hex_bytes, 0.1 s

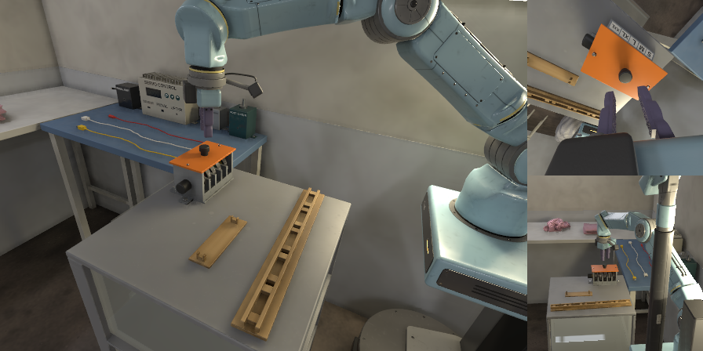R -97 214 547, -1 100 0, -35 0 94, 29. Base. Camera 356, 4 49 87, 100 -8 0

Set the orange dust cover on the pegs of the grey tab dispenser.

79578C75C800800800978800800800
